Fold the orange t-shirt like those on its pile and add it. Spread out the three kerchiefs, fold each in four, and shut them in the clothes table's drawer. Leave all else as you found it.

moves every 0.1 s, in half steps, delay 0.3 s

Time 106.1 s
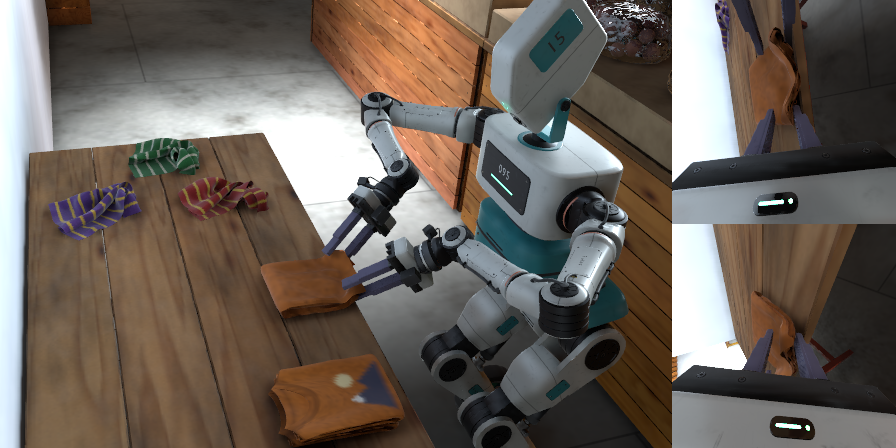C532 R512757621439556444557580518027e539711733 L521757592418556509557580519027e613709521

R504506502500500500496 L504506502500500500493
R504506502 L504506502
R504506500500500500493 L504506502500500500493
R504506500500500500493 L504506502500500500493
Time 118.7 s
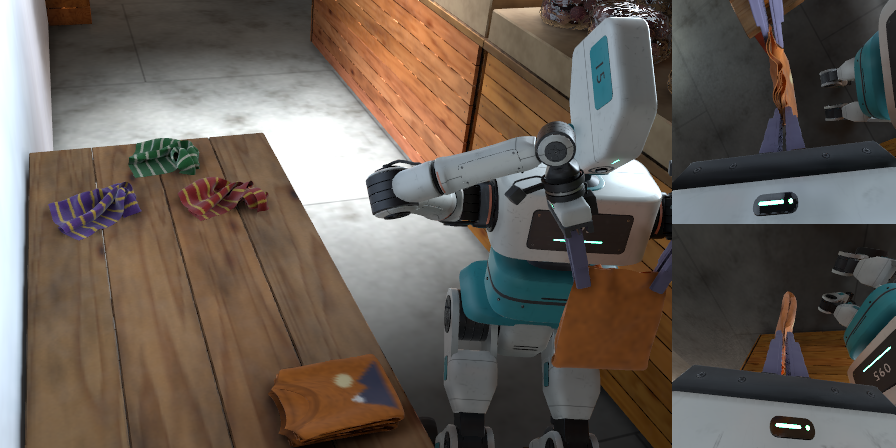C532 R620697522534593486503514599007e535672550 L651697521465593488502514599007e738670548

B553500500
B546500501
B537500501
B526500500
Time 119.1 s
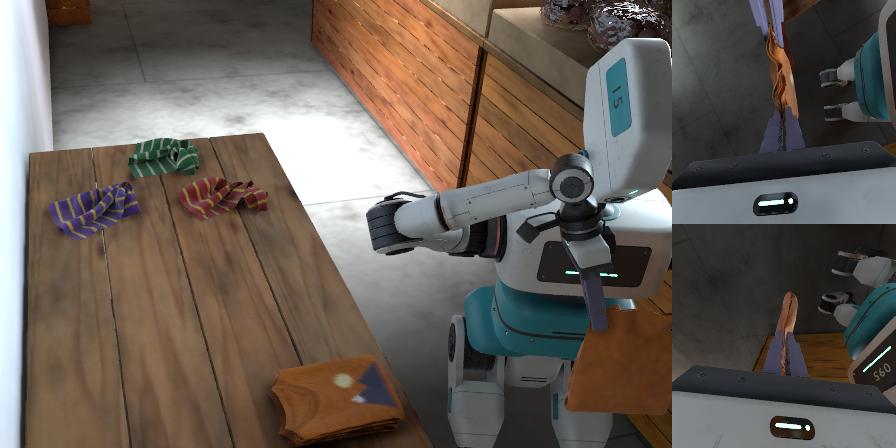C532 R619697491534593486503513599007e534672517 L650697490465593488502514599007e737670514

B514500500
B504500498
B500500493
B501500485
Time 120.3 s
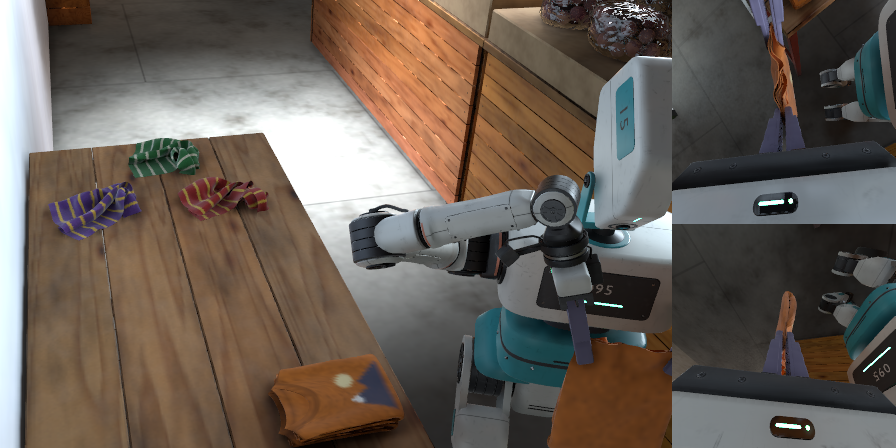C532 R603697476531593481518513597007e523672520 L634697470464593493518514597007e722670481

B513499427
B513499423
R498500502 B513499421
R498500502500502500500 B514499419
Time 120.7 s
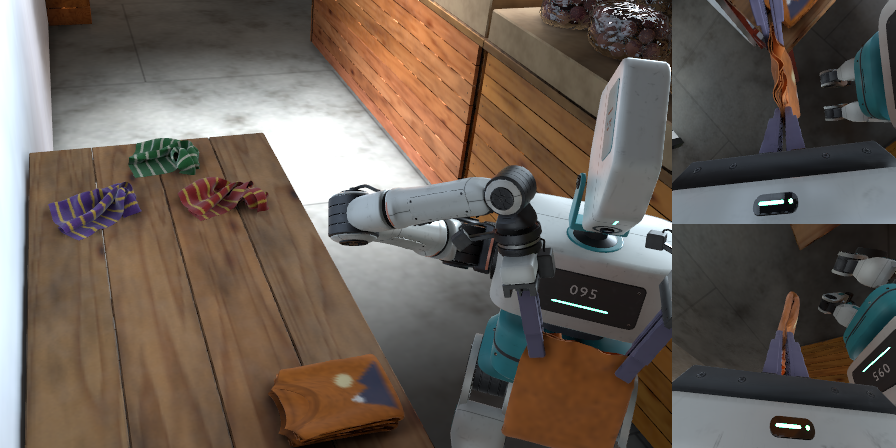C532 R584697480527593475538513592007e514672539 L613697468463593501538514592007e701670459

B514499418
B514499418
B514499419
B514499421
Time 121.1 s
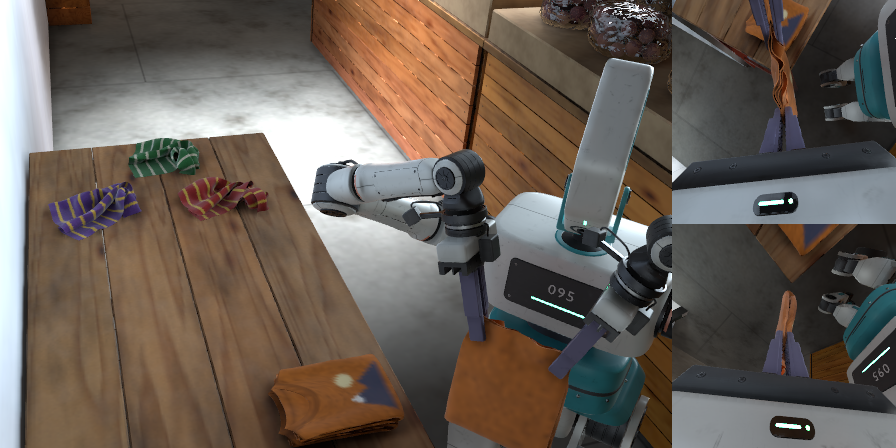C532 R563697489520593469559513579007e509672564 L588697470465593510559514580007e671670441

B513499423
B513499427
B512499431
B511500436
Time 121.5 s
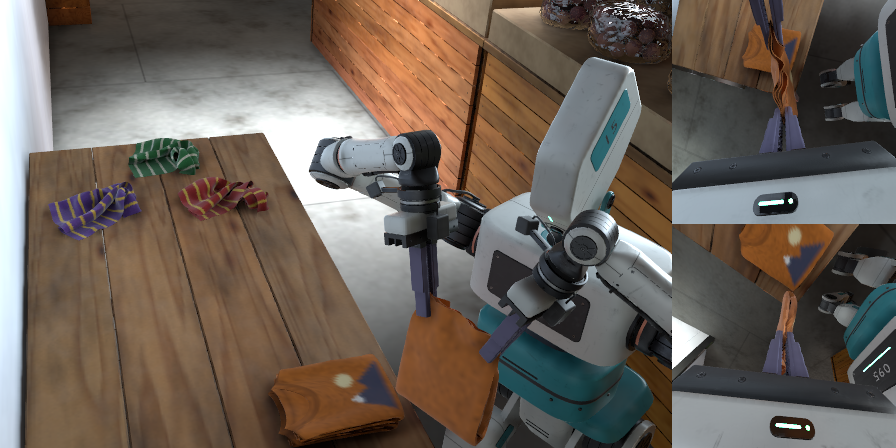C532 R544697503512593466577513563007e510672589 L564697479468593518576514563007e637670430

B510500441
R502498498 L502498500 B509500447
B508499454
B507499462
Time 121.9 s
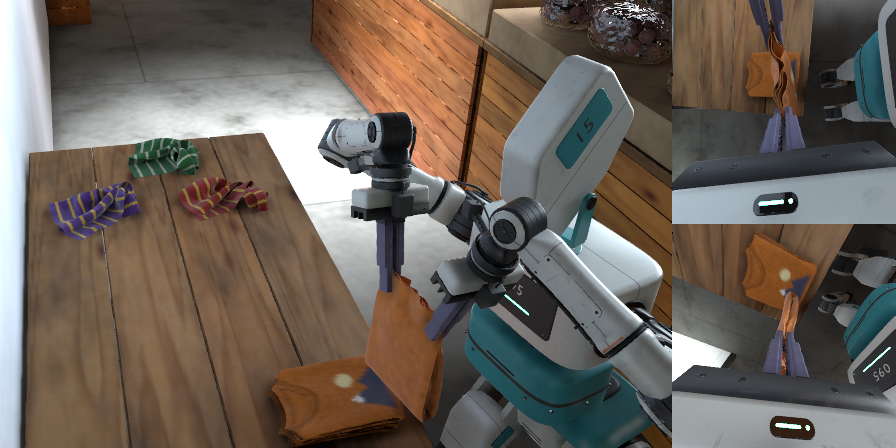C532 R531697519504593464588513545007e516672609 L546697491473593524588514546007e609670428

B505500469
B504500477
L502500498 B503500485
R500500498 B501500493
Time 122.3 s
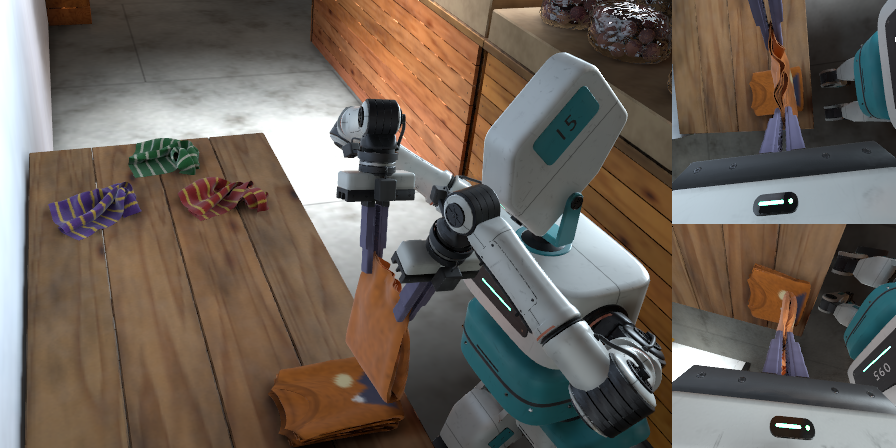C532 R525697530500593464593513533007e521672620 L536697500476593528593514534007e591670429

hold
hold
hold
hold
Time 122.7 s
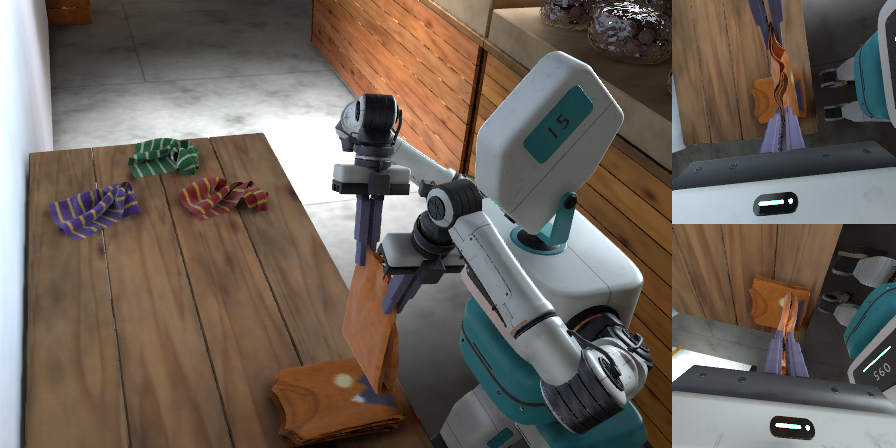C532 R524697533498593464595513530007e522672622 L533697503477593529594514530007e587670430

hold
hold
hold
hold
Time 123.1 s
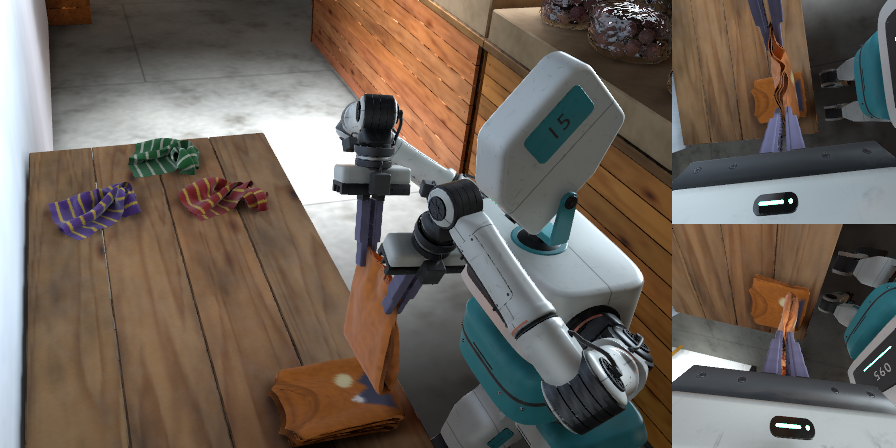C532 R524697533498593464595513530007e522672622 L533697503477593529594514530007e588670429

hold
R516502503500500498500 L516502503500500498500
R531506506502500496500 L532504503502500496500
R535508505502500496500 L534506503502500496500
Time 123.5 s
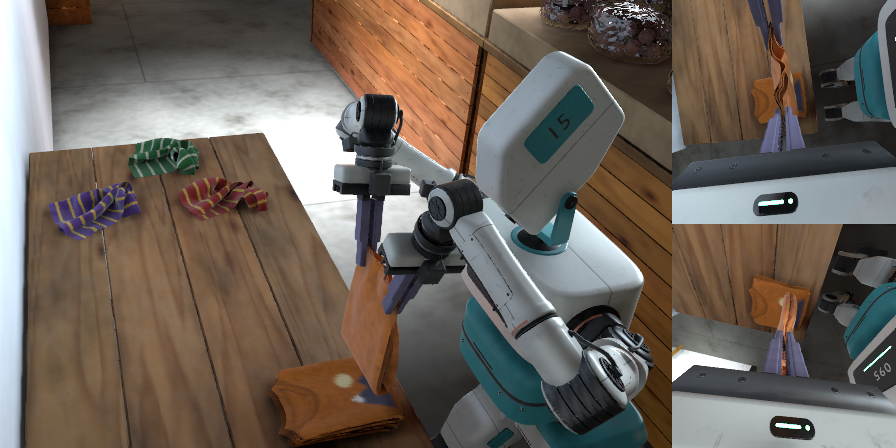C532 R524697533498593464595513530007e522672622 L533697503477593529594514530007e588670429

R528510504502498496500 L528510504502500496500
R518512503502498496500 L520514504502500494500
R512514501502498496500 L512516501
R506520502502500494500 L506520500502500494500
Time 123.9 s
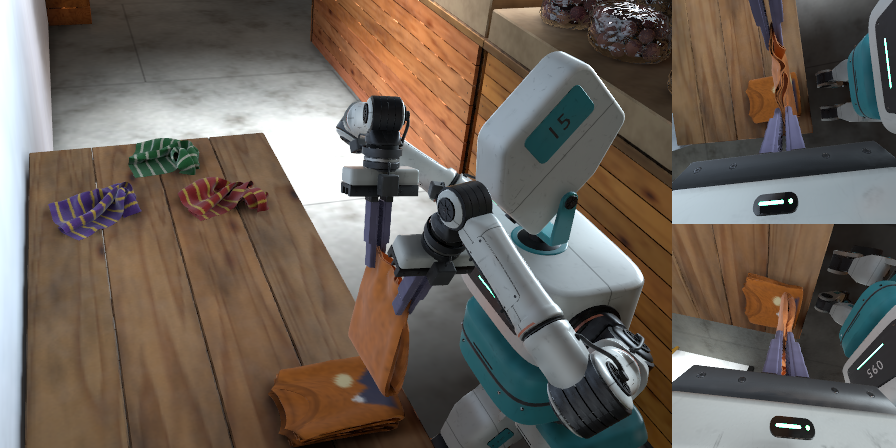C532 R530698533500594465595511530007e523672623 L539698503479593529595511531007e590670428

R502526502502500494500 L504524500502500494500
R500530500502500494500 L500528502502500494500
R500528500502500494500 L498528500502500494500
R498520498502500494500 L496522498502500494500
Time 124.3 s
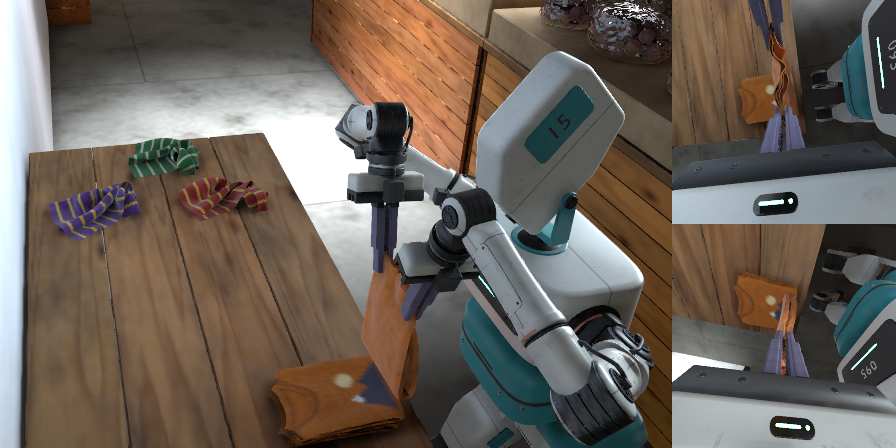C532 R532701534504594466595508531007e522673623 L542702504482594530595508531007e590672427

R494514498502500494500 L496516498502500494500
R490512497502500496500 L492512497502500496500
R486512497502500496500 L486510495502500496500
R481510493502500496500 L479510494502500496500
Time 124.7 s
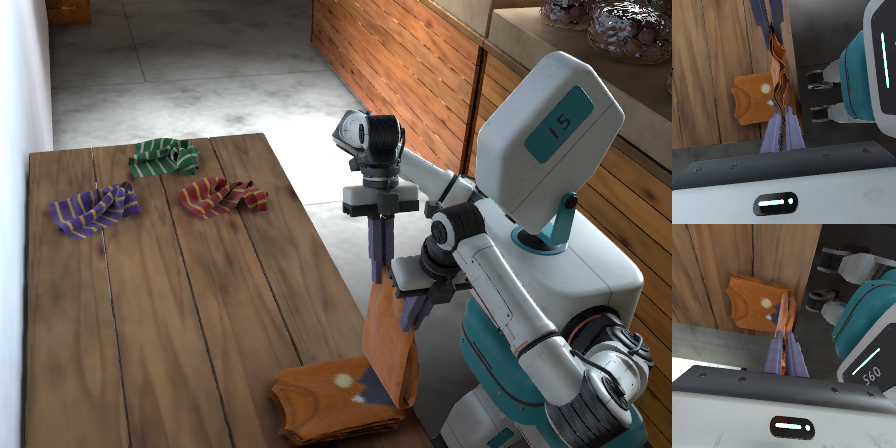C532 R532708534508594467595503531006e520677624 L541708504487594532595502531007e588675426

R477508492502500496500 L477510492502500496500
R473506492502502496500 L473506492502500496500
R469506490502502496500 L471504490500500496500
R465504491502500496500 L467504489500500496500e485498511
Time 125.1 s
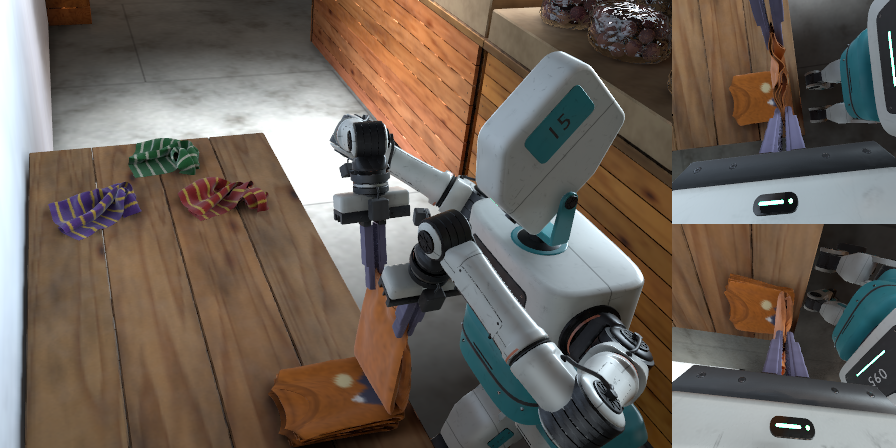C532 R529710533511594468595499532006e519679622 L538710503490594533595499531007e587677426

R467502491502500496500 L467504489502500496500e487498511
R479502494 L479502494
hold
L500498500
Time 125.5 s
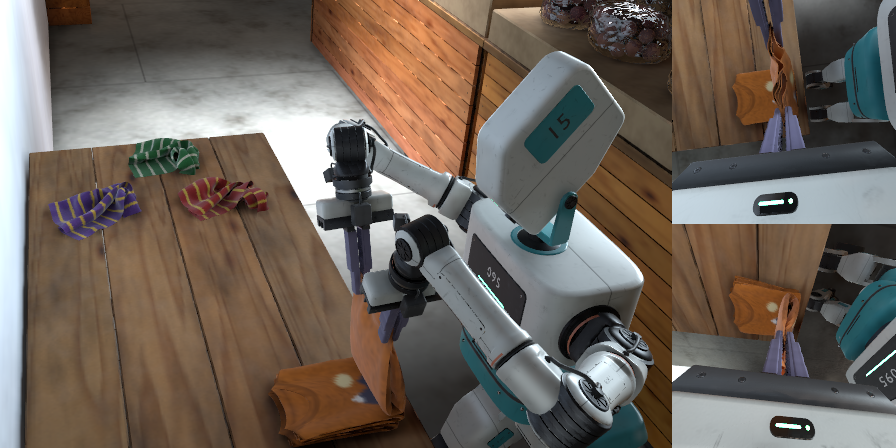C532 R521711531515594469595495531006e517680618 L531711500493594534595495531007e583678428

hold
hold
hold
R500498500
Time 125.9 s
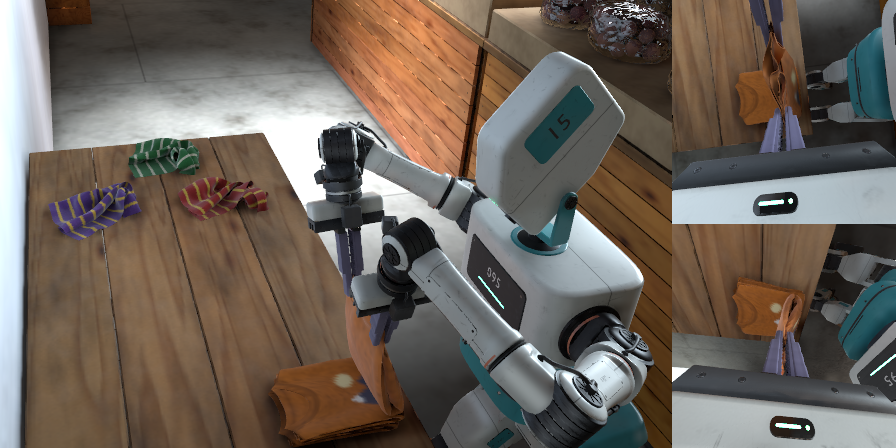C532 R520711530515594469595495531006e517680618 L529711500494594534595495531007e583678428

R502498498 L502498502
hold
hold
hold
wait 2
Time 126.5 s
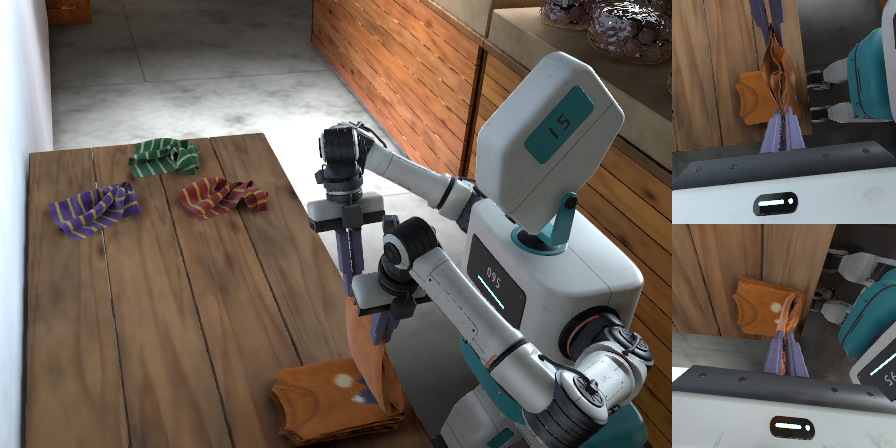C532 R520711530515594469595495531006e517680618 L530711500494594534595495531007e583677428

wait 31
R488504497500500498500 L488504495500500498500
R477510494500500496500 L477510492502500496500
R473514492502500496500 L473514490502500494500
R473514492502500496500 L475516490
R475514492502500496500e497502488 L475514492500500496500
R475516492502500496500 L475514492502500496500
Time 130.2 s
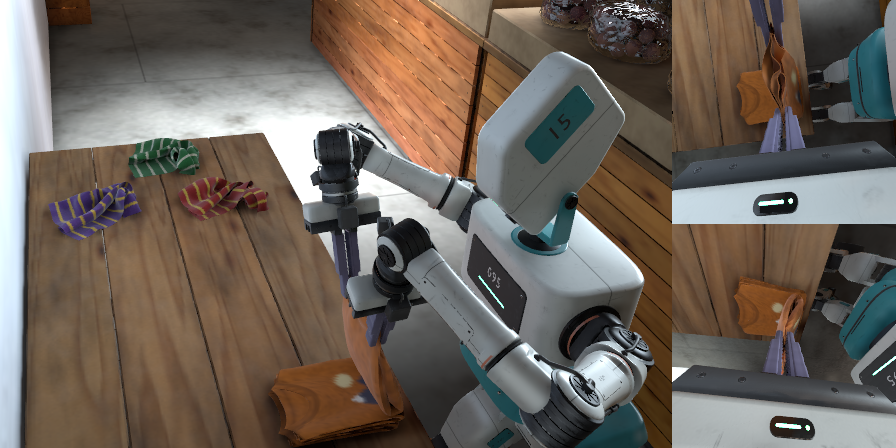C532 R517712529517594469595493531006e517681617 L527712499495594535595494531007e581678429

R475514492 L477516492502500496500
R477516492502500496500 L477516492502500496500
R477516492 L477516494502500496500
R477518492500500496500 L477518492502500496500
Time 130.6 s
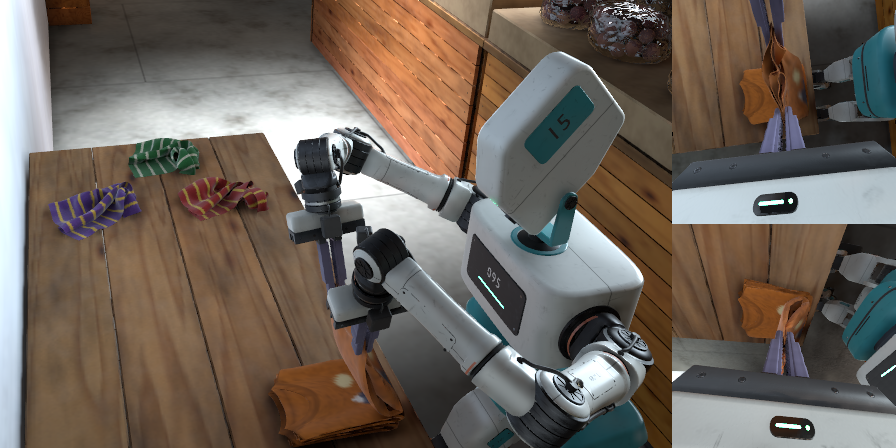C532 R511716527520593471594489531006e515683613 L521716497499593535594489531007e577681431

R479518494500500496500 L479518492500500496500
R479518494502500496500 L479518494500500496500
R479518494502500496500 L479520494502500496500
R479520494502502496500 L479522492502500496500
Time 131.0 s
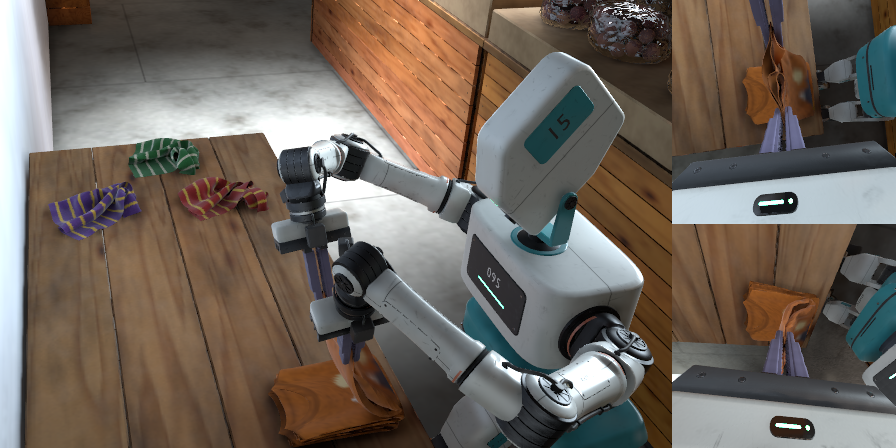C532 R507719525523593471594487532006e515684610 L517719495502593537594486531007e575682433

R479522494502502496500 L479522494502500496500
R479522494502500496500 L482522495502500496500
R481522493502500496500 L481522493502500496500
R481524493502500496500 L481522493502500496500
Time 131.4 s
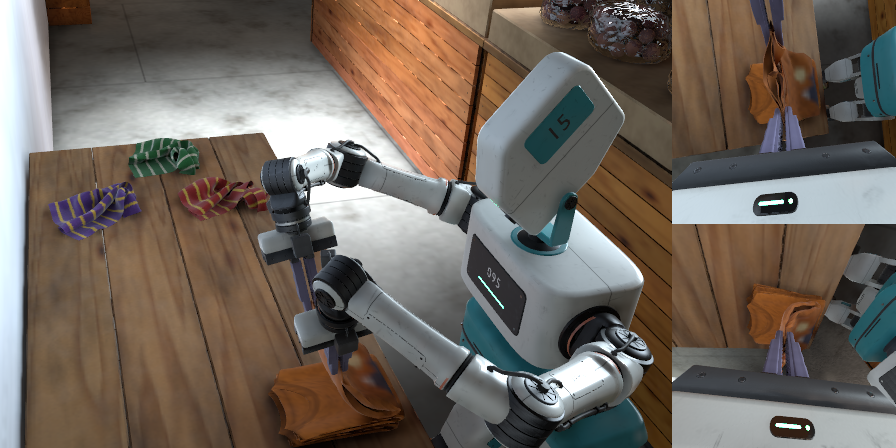C532 R502723524526592472594483531006e514687607 L512723494505593537594483531007e572685435

R484524495502500496500 L484524495502500496500
R484524495502500496500 L484524495500500496500
R486524495502500496500 L486524495500500496500
R488526495502500496500 L486526495502500496500
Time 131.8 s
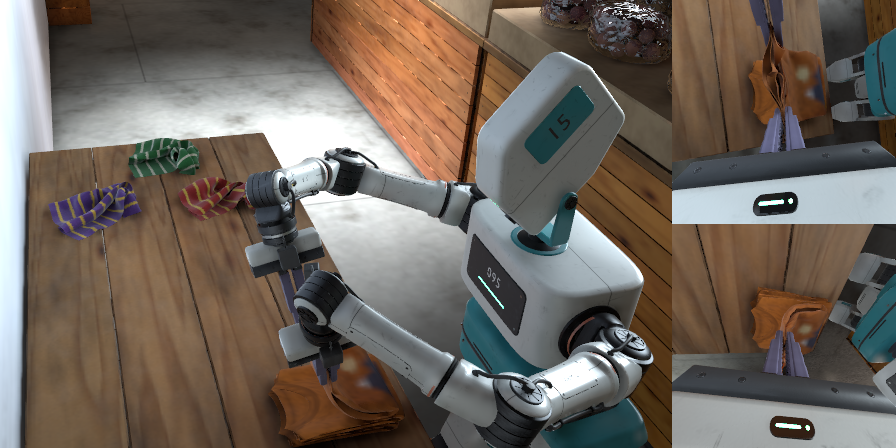C532 R498729522530592474593479531006e512690602 L508729492508592539593479530007e568688437

R488526497502500496500 L488526495502500496500
R488526497502500496500 L490526497502500494500
R490526497502500496500 L490526497502500494500
R490526497502500496500 L490528497502500496500
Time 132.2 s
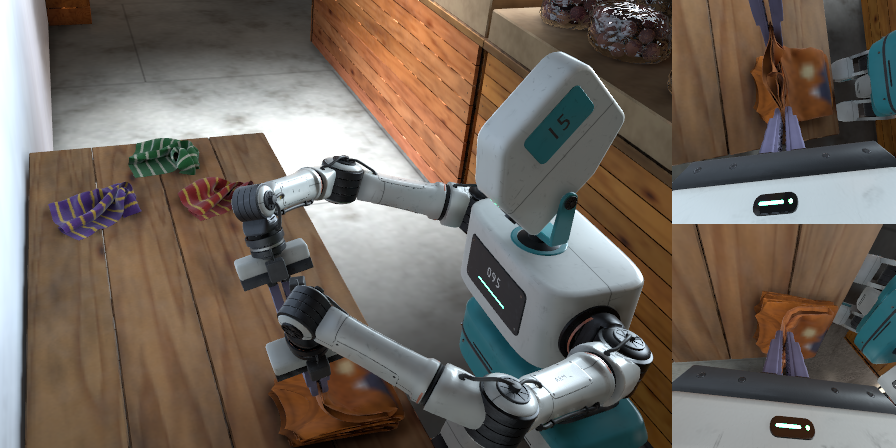C532 R495734521533591475592475531006e512693599 L504734491511591540592475530007e565691440

R490528497502500494500 L492528497502500496500
R492528497502502494500 L492528497502500496500
R492528497502502496500 L492528497502500496500
R492530497502500496500 L492530499502500494500
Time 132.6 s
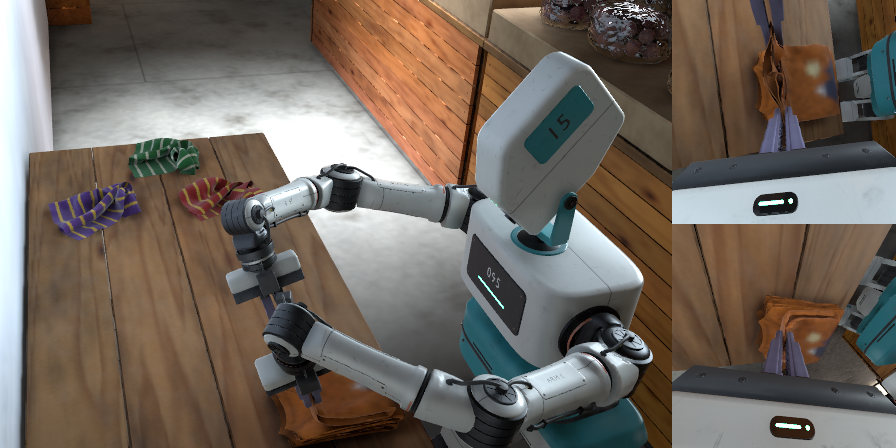C532 R493739521536590476591472531006e512695596 L502739491515590541591472530007e563693442

R494532498502500496500 L494530498502500494500
R496528498502500496500 L496528498
R498516498 L498518500500500498500
hold
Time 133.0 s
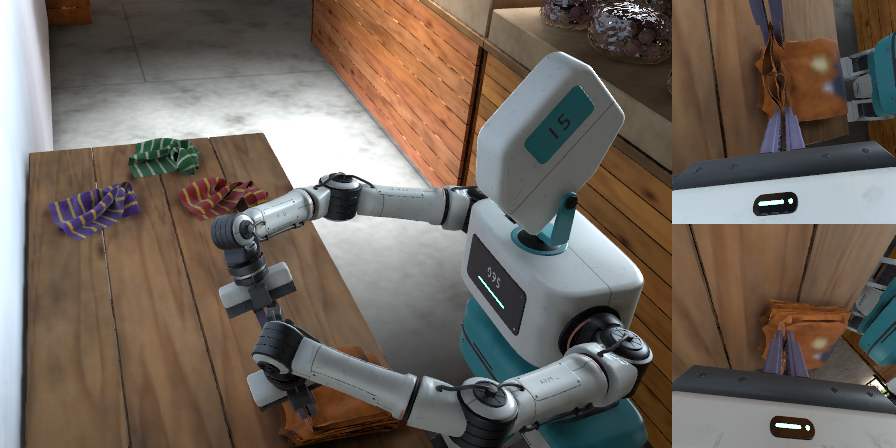C532 R490746520540589477590468530007e511699592 L500747490519589542590467529007e560698445

hold
hold
R500502500
R500500500500500504500 L500500496498500504500
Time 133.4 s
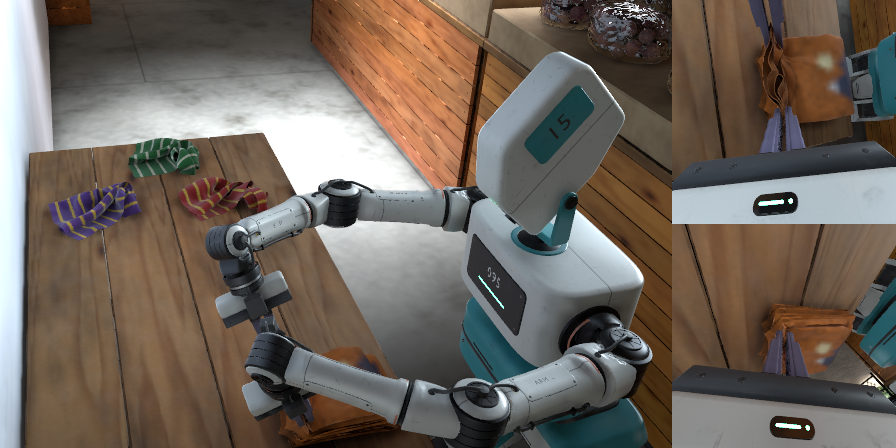C532 R490749520541588477589466530007e512700591 L500749490520588543589466529007e559699446

R498494500497500510500 L500494496495498512500
R496490500495500514511 L498490496493498517511
R494492498495500516500 L494492496495500516500
R490498497495500516524 L490498495495500514525e515486483
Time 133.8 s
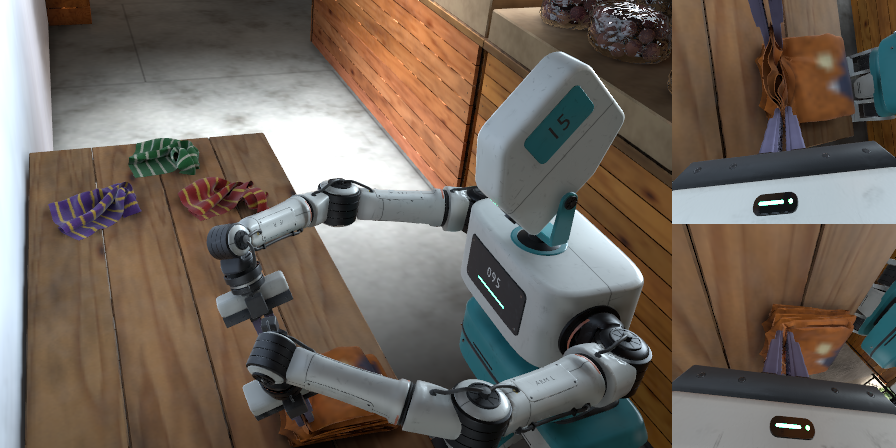C532 R490749520539589477590468530007e511700591 L500749490518589542590468529007e560699445

R490500497495500516500 L490500495493500515500
R490502499495500516527 L492500497493500517528
R492502497493500517500 L492502499495500518500
R488504495495500514500 L486504495497500516500
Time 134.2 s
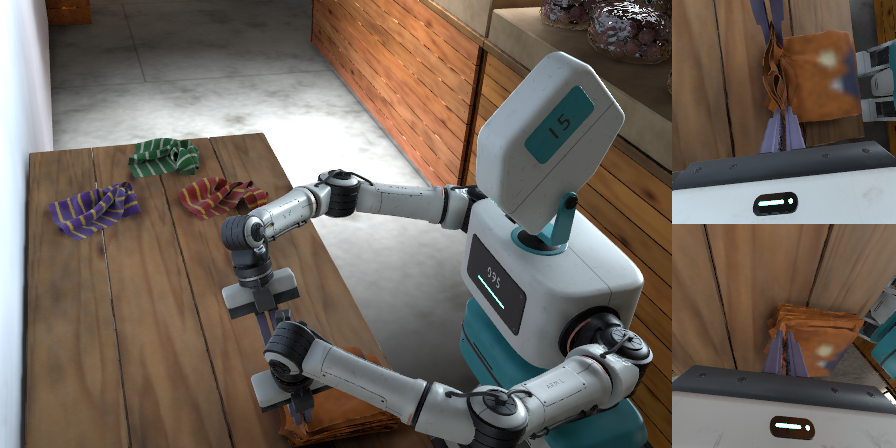C532 R488748519528592473593481531017e511699598 L498748489507592538593480531011e564696440

R479504494497500510500 L479506494497500510500
R471506490498500506500 L473506490
R465506489498500504500 L467506491498500504500
R465504489498500504500 L465504489498500506500
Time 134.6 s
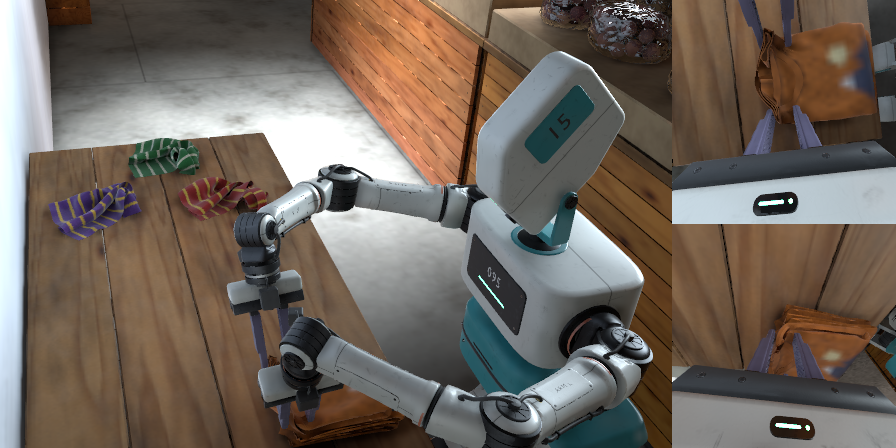C532 R485749518517594470595493531034e511698603 L495749488495594534595494532035e567695436

R465504489498500504500 L465504489
R469504490498500504500 L469502490498500504500
R475504492498500506500 L475502492498500506500
R486498495499500508500 L483498493497500508500
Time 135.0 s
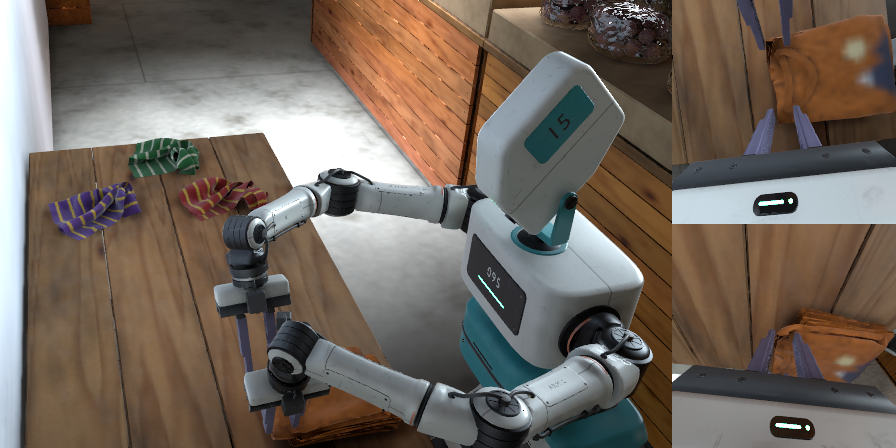C532 R478749516514594469595496532034e511699597 L488750485492594533595496532035e564696440

R494490496497500510500 L492490499497500508500
R498478500497502510503 L498478500497500510503
R500464502497500510500 L500464500497500512500
R502450500495500510504 L504450500497500512504
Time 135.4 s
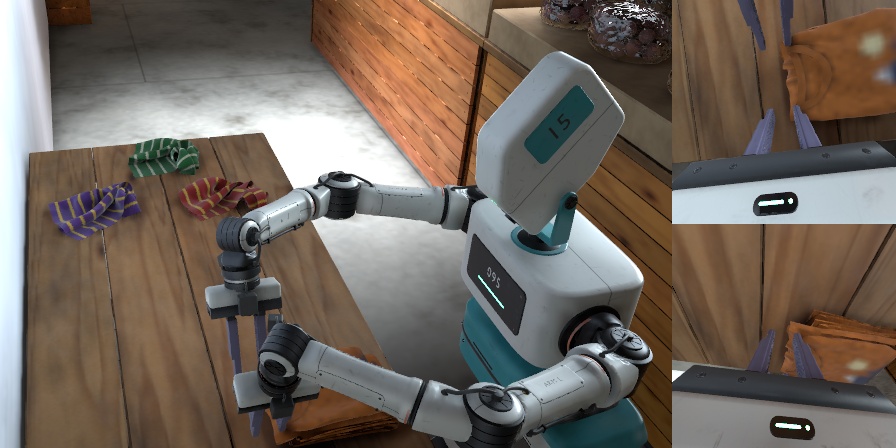C532 R474750514510594468595501532034e511699596 L484750484489594532595501531035e563696441

R506438502495500510500e506464522 L506438504497500510500
R510430503497500512500 L510430503497500510500
R514424505497500512500 L514426505497500510500
R512440503497500508500 L512440505497500508500
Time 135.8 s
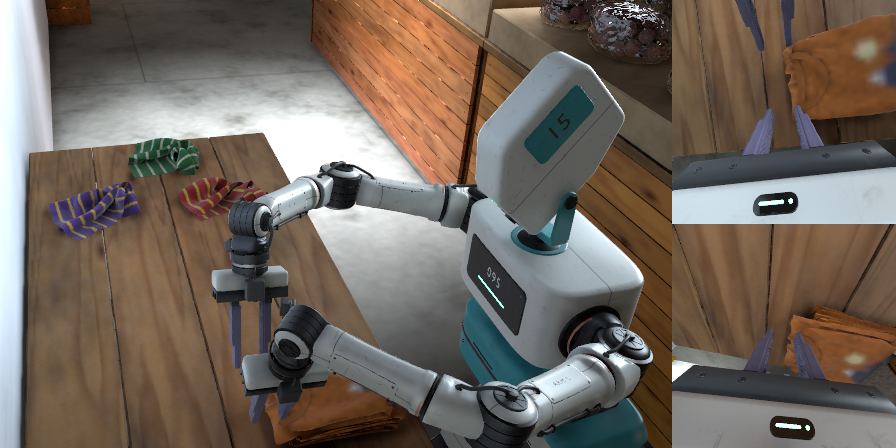C532 R474741515502593465595509531038e511695600 L484741484480594529594510531039e566693438

R506472502 L506472504
R500496500500500500503
hold
R500500500 L500500500
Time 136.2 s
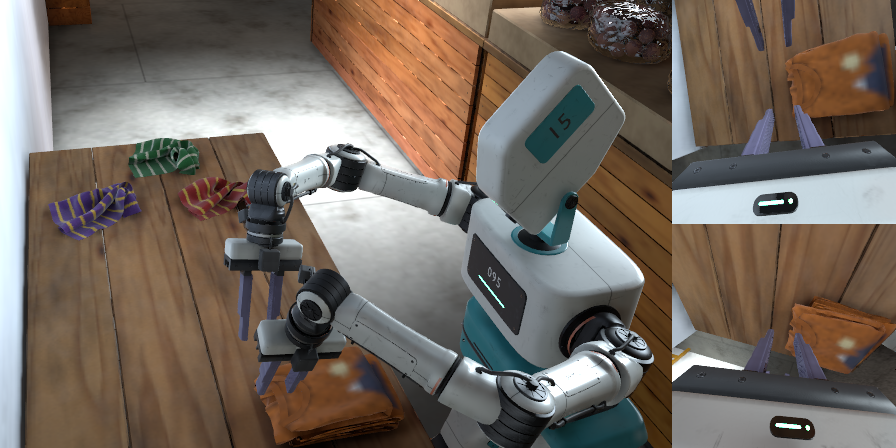C532 R477727515495592462594518531038e513687604 L487727485474593527593518531039e570685436

hold
hold
hold
hold
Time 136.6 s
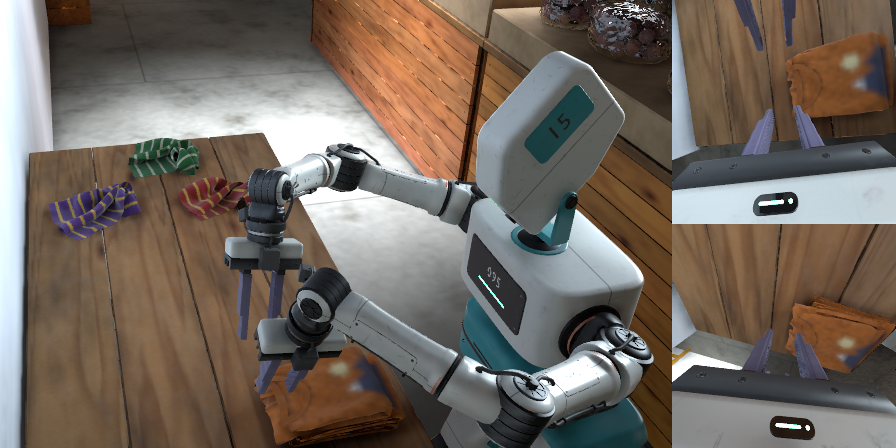C532 R477727515495593462594517531041e513687604 L487727485474593527594517531039e570685436

R545502512 L543502517500500500503
R588504523 L585504531
R603504528 L599504534e551492456
R594508527 L593508533
R586514523 L585514531
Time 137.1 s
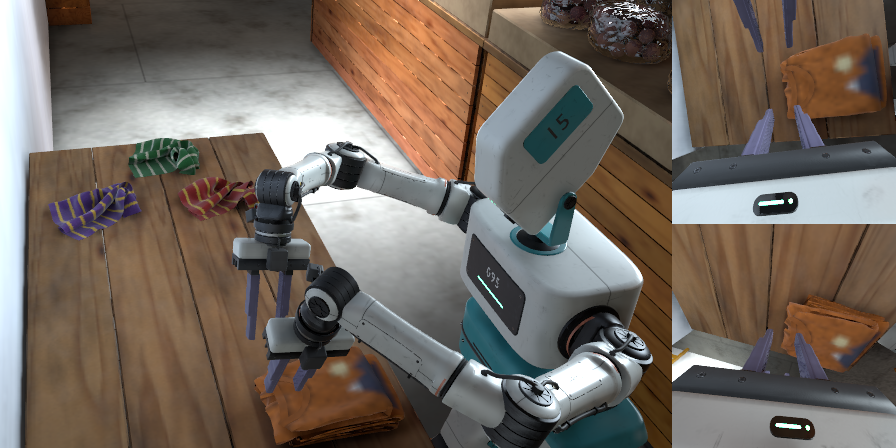C532 R486727518495592462594518531041e514687611 L496728489474593527593517531042e574685432

R580516522502500498503 L579516530
R574518520 L570518527
R566520517 L564520523502502500503
R557522516500498498500e508498521 L556522520
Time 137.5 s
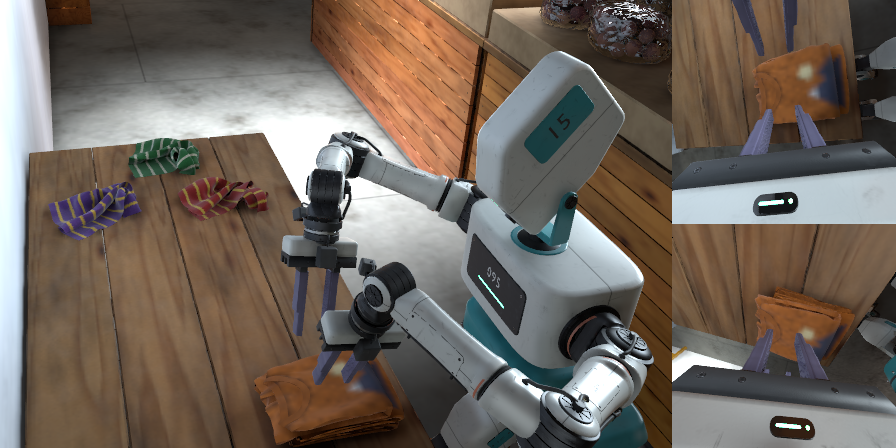C532 R505730523494593462594518530041e516687621 L514730496473593526593518531042e583685425

R549522514 L547522516
R541524513 L541524515
R535528511 L535530511
R531534510 L529536510e509506493
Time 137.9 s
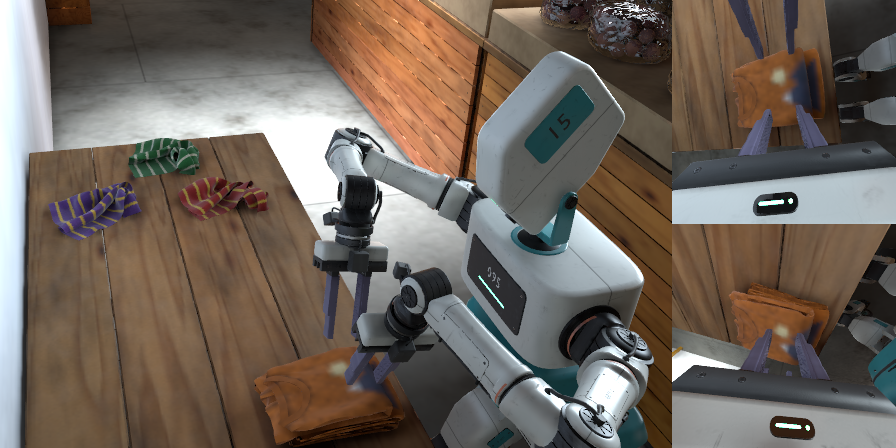C532 R518735527495593462593518531044e517687626 L527735500473592527593518531045e588686422

R523538508 L523538508
R512536505 L514534505
R506530502 L506530500
R502526500 L502524500
